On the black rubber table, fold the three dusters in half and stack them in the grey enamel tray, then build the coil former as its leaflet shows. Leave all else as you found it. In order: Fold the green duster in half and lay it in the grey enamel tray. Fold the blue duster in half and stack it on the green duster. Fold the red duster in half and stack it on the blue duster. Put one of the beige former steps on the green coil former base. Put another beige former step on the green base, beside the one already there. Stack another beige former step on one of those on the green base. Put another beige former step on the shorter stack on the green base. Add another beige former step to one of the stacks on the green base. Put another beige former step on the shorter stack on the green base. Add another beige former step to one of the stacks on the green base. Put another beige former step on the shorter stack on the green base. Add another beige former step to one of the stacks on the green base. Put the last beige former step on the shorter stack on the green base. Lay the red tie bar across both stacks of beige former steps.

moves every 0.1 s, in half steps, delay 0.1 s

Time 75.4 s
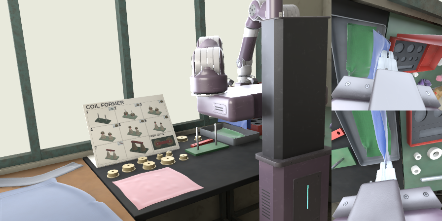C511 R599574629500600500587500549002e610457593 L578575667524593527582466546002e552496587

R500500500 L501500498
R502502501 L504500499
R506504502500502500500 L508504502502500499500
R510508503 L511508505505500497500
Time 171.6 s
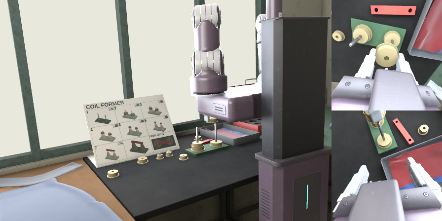C511 R588583612436574479469500595092e625471619 L553582596499600500587501549049e547466560

L517504507
L506500502
hold
hold
hold
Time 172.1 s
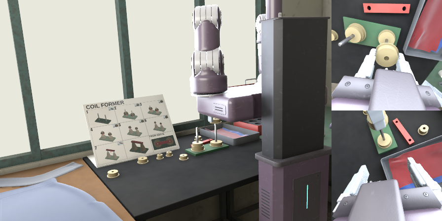C511 R588583612436574479469500595092e625471619 L555583598500600500587500549049e548467561

hold
L497498497
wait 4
L501500498
L499502496
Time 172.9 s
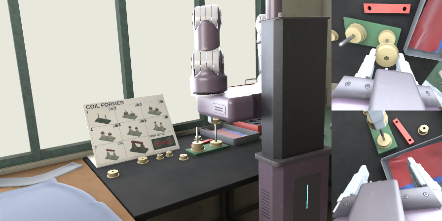C511 R588583612436574479469500595092e625471619 L555583598500600500587500549049e548467561

L499504496
L499504498
L499504498
L499504498
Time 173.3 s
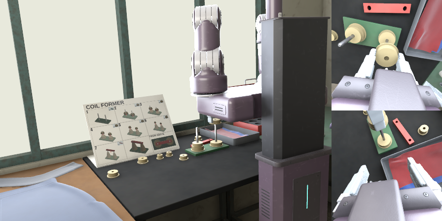C511 R588583612436574479469500595092e625471619 L555584597500600500587500549049e548468561

L499506498
L501506498
L501508498
L499508498
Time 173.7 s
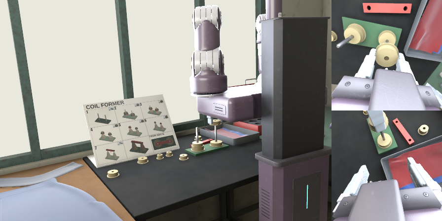C511 R588583612436574479469500595092e625471619 L555586597500600500587501549049e548469562

L499510498
L499510498
L499510498
L499510498
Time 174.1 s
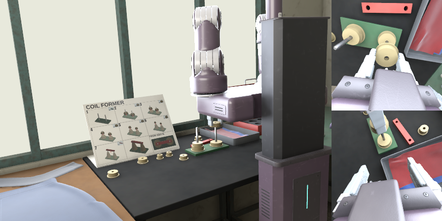C511 R588583612436574479469500595092e625471619 L555589597500600500587500549049e548471563

L499510498
L499510498
L501510498
L501510498
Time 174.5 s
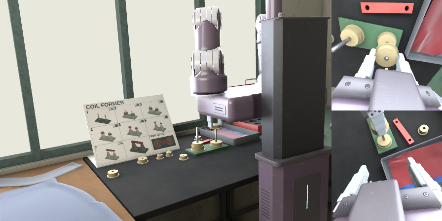C511 R588583612436574479469500595092e625471619 L555591597500600500587501549049e548472564

L499510498
L499510498
L499510498
L499510498
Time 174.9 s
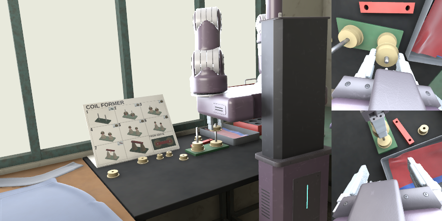C511 R588583612436574479469500595092e625471619 L555593597500600500587500549049e549474565

L499508498
Re499500502 L501508498e499512498
L501510498
L499510498
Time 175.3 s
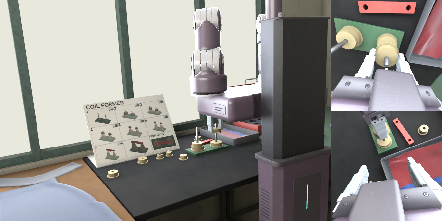C511 R588582612436574479469500595092e625470619 L555596597500600500587501549049e549477566

L499510498
L499510498
L499510498
L499510498
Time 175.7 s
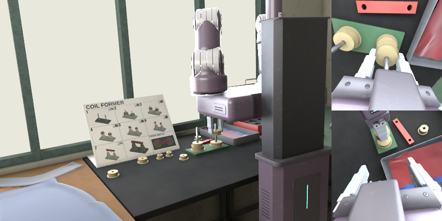C511 R588583612436574479469500595092e625471619 L555598597500600500587500549049e549479567

L501510498
L501510498
L499510498
L499510498
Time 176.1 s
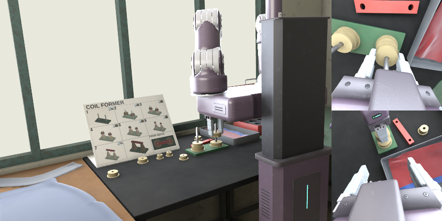C511 R588583612436574479469500595092e625471619 L555601597500600500587501549049e549481567

L499510498
L499510498
L499508498
L501508498
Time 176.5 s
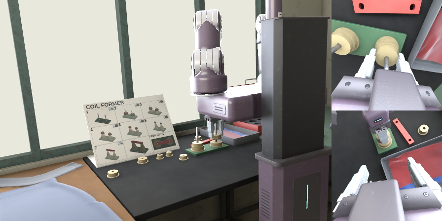C511 R588583612436574479469500595092e625471619 L555603597500600500587500549049e549483568

L501510498
L499510498
L499510498
L499506498
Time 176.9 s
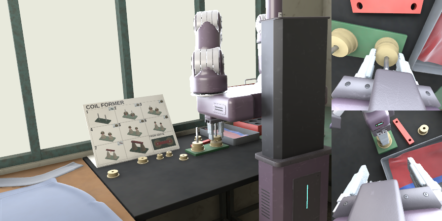C511 R588583612436574479469500595092e625471619 L555606597500600500587500549049e549485569

hold
L499500498
hold
hold
L501498498500500500510
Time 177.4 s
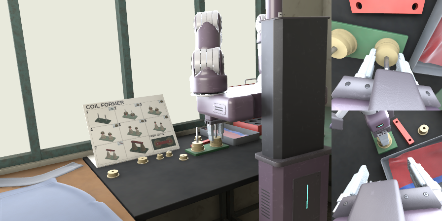C511 R588583612436574479469500595092e625471619 L555606597500600500587500549049e549485569

L501498498501502498516
hold
hold
L499496498
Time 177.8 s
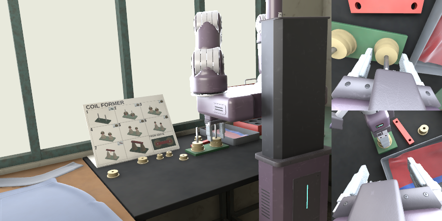C511 R588583612436574479469500595092e625471619 L555606597500600500588500548065e549485569

L499492498
hold
hold
hold
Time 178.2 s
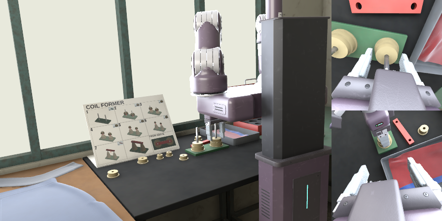C511 R588583612436574479469500595092e625471619 L555606597500600500588500548065e549484569

L499482498499498502500
L499462498
L501438498
L499424498
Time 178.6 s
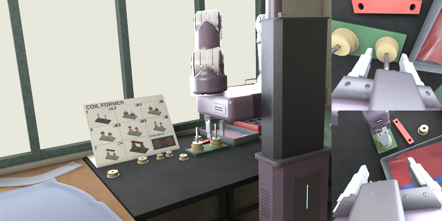C511 R588583612436574479469500595092e625471619 L555601597500600500587500549065e549479567

L499422498
L495428495500500500495
L473442484
L446458470
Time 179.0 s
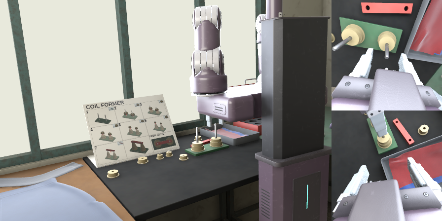C511 R588583612436574479469500595092e625471619 L554585597500600501587500549060e547467560

L427476463
L418490460
L416498459
L416500459
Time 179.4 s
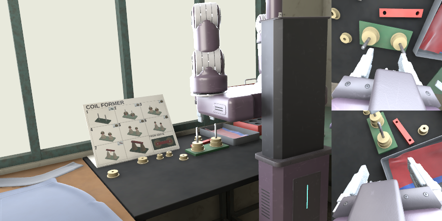C511 R588582612436574479469500595092e625471619 L540581590500600501587499549060e537462555

L414500459
L414500459
L416502459
L416502459
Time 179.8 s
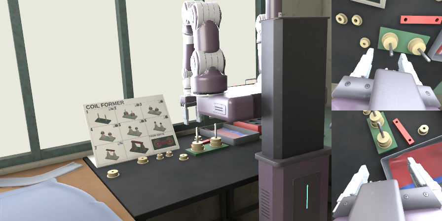C511 R588582612436574479469500595092e625471619 L523581582501600501587499549060e527461551

L413504461
L411508462
L408512464
L406516465
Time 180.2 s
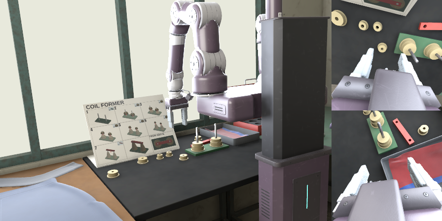C511 R588582612436574479469500595092e625471619 L503583574501600501587499549060e517462548

L407522467
L409528470499500504500
L413532471
L418534473
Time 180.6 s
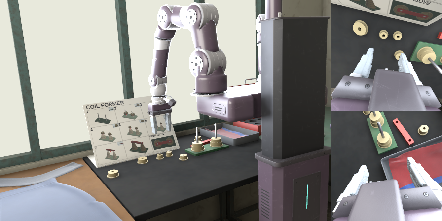C511 R588582612436574479469500595092e625471619 L486587569501600501587499549060e504467546

L430536476
L438542478
Re499500502 L447558481e459560499
L459574484
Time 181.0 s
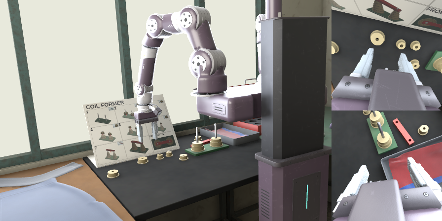C511 R588582612436574479469500595092e625470619 L471598564501600500587499549060e494477546

L476580489
L489574495
L499560498
L501542498
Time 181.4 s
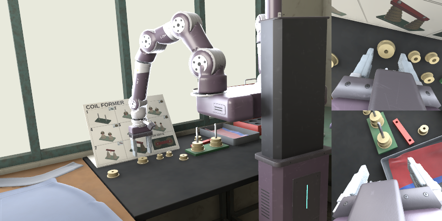C511 R588582612436574479469500595092e625470619 L468611563501600500587499549060e488490548

L502522499
hold
hold
hold
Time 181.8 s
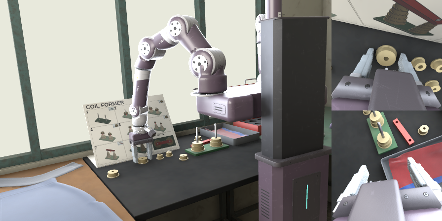C511 R588582612436574479469500595092e625470619 L468616563500600500587500549060e488493548

hold
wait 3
L502498499500500500490
hold
hold
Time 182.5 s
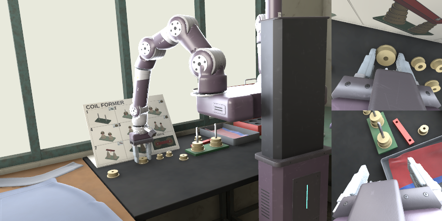C511 R588582612436574479469500595092e625471619 L468616563500600500587500549050e488493548

hold
L501498498500500500460
L501498498500500500460
L501500498500500500490
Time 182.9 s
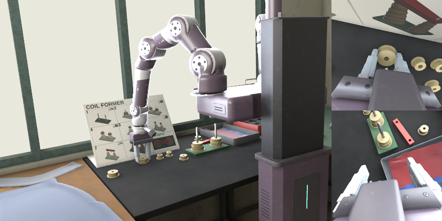C511 R588582612436574479469500595092e625471619 L468616563500600500587500549041e488493548

L500500500500500500490
L500498500500500500490
hold
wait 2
L502486499
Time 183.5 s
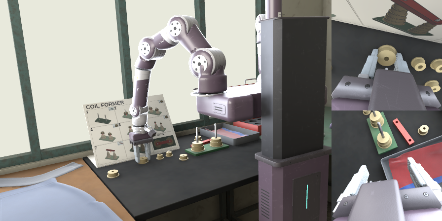C511 R588582612436574479469500595092e625471619 L468616563500600500587500549041e488493548

L502468499
L501448498
L502434499
L508420500
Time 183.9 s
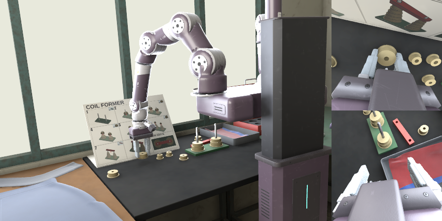C511 R588582612436574479469500595092e625471619 L468604563500600500587500549041e490485547

L514412502
L522416504
L529430506
L538450511
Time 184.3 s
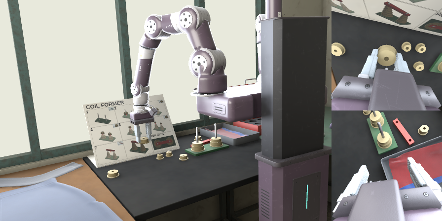C511 R588582612436574479469500595092e625471620 L472590564499600500587500549041e498471544

L546466515
L557476518
L569480522
L581482523
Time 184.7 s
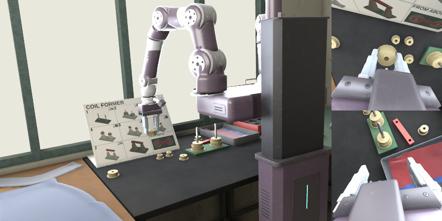C511 R588582612436574479469500595092e625471620 L483584568499600500587501549041e506465545

L587482525
L592486528
L596488529
L596492529
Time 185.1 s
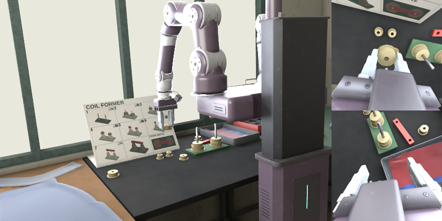C511 R588582612436574479469500595092e625471619 L501581574499600499587501549041e517461547

L592494526
L588498525
L584500526
L578506524
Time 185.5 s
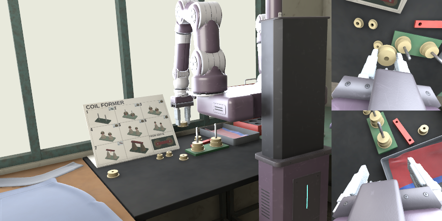C511 R588582612436574479469500595092e625471619 L519581580498600499587502549041e528460551

L569512520
L554512515
L538510511
L521504506e510508503
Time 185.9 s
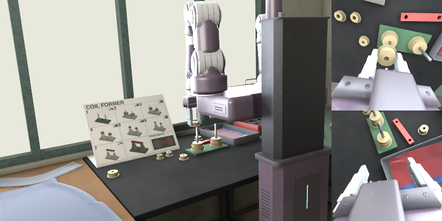C511 R588583612436574479469500595092e625471619 L531583584499600499587501549041e534462554

Le503504497
hold
hold
L499500498
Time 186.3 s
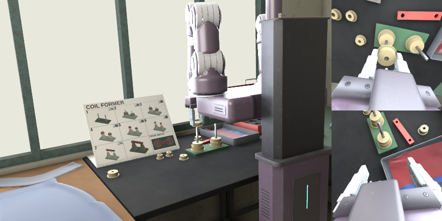C511 R588582612436574479469500595092e625471619 L532583584500600500587501549041e534463553

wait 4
L499498498
hold
hold
hold
L499500498
hold
L499502498
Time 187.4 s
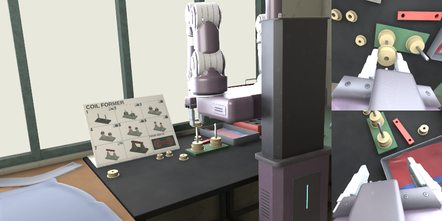C511 R588582612436574479469500595092e625471619 L531583584499600500587501549041e534463554

L499504498
L499504498
L501504498
L501504498
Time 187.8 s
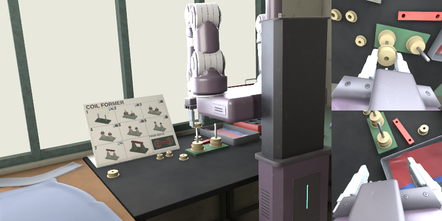C511 R588582612436574479469500595092e625471619 L531584584499600500587501549041e534464554

L501506498
L499506498
L499508496
L499510498
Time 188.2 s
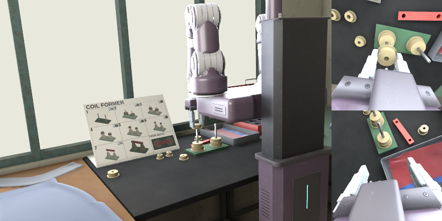C511 R588582612436574479469500595092e625471619 L531586584499600500587501549041e534465555

L501510498
L501510498
L501510498
L499510498
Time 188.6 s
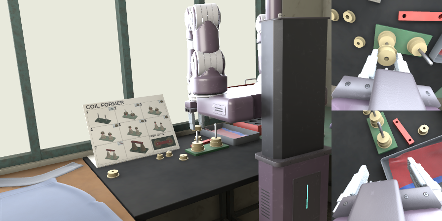C511 R588582612436574479469500595092e625471619 L531588584499600500587501549041e534467557

L499510498
L499510498
L501510498
L501510498
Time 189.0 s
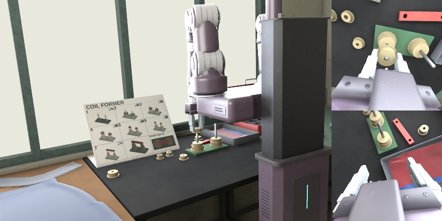C511 R588582612436574479469500595092e625471619 L531591584499600500587501549041e534469558

L501510498
L499510498
L499510498
L501510498
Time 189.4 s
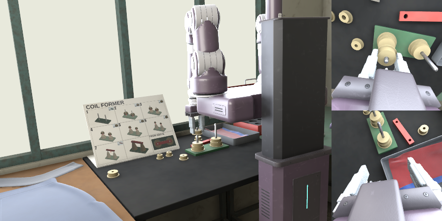C511 R588582612436574479469500595092e625471619 L531593584499600500587501549041e534471559

L501508498
L501510498
L499510498
L499510498
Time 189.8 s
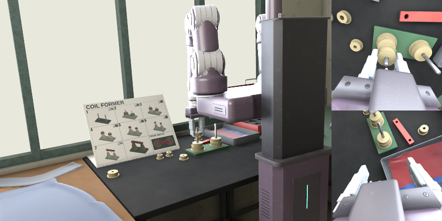C511 R588582612436574479469500595092e625471619 L531596584499600500587501549041e534473561

L499510498
L501510498
L501510498
L501510498
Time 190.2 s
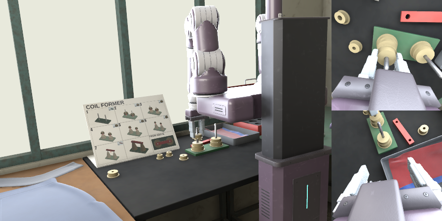C511 R588582612436574479469500595092e625471619 L531598584499600500587501549041e534475562

L499510498
L499508498
L499508498
L501510498
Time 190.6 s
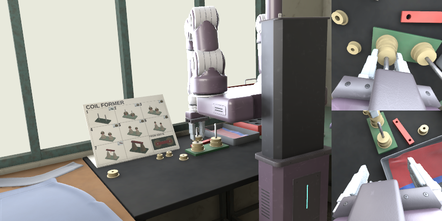C511 R588582612436574479469500595092e625471619 L531600584499600500587501549041e533476563

L501510498
L501510498
L499510498
L499508498
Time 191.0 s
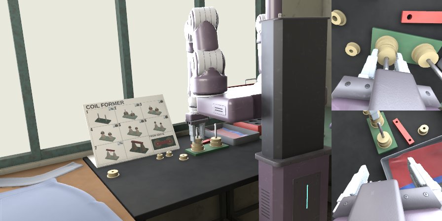C511 R588582612436574479469500595092e625471619 L531603584499600500587501549041e533479564

hold
L501498498
hold
hold
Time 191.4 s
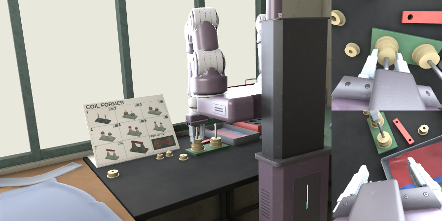C511 R588583612436574479469500595092e625471619 L531603584499600500587501549041e533479564

hold
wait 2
L499498498501500498510
L499498498501500498516
hold
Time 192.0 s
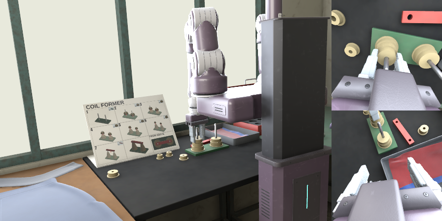C511 R588582612436574479469500595092e625471619 L531603584500600500587500549057e533479564

hold
L501496498
L501494498
hold
hold
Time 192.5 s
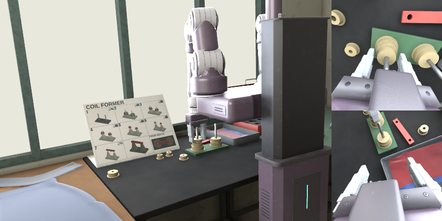C511 R588582612436574479469500595092e625471619 L531602584500600500587500549057e533478564

hold
L499482498
L499462498
L500438500
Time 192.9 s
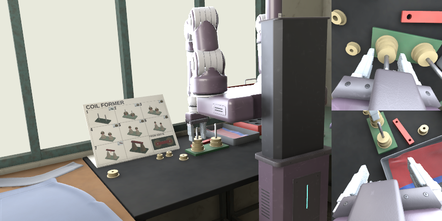C511 R588583612436574479469500595092e625471619 L531597584500600500587500549057e533475562

L501426498
L497430495
L490444491
L462460474
